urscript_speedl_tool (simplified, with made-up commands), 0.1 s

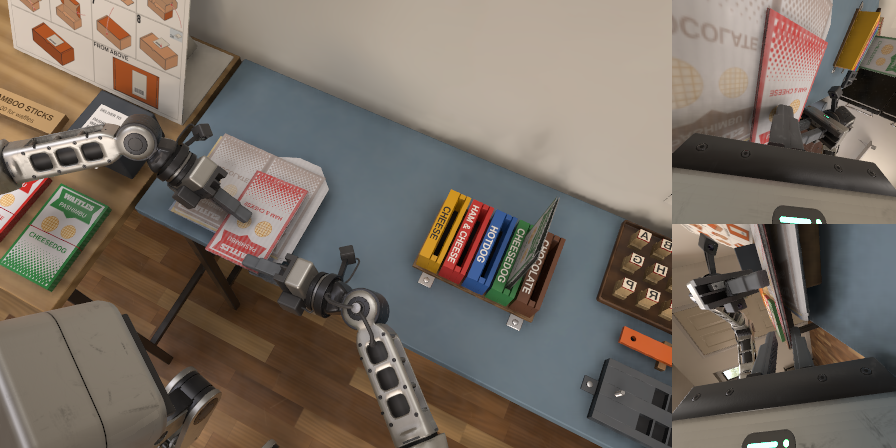R -138 863 313, -86 26 43, 23 97 -12, 20. L -162 858 405, 71 61 -35, 55 -79 -27, 0. Base. Camera 906, 0 91 41, 100 0 0

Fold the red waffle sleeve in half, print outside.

right: speedl(in_tool([-0.001, -0.012, 0.002, 0.00, 0.00, 0.00]), a=5)
right: rq_move(255)
left: speedl(in_tool([0.001, 0.027, -0.050, 0.00, 0.00, 0.00]), a=5)
left: rq_move(255)
set_base([0.000, 0.000, 0.00])
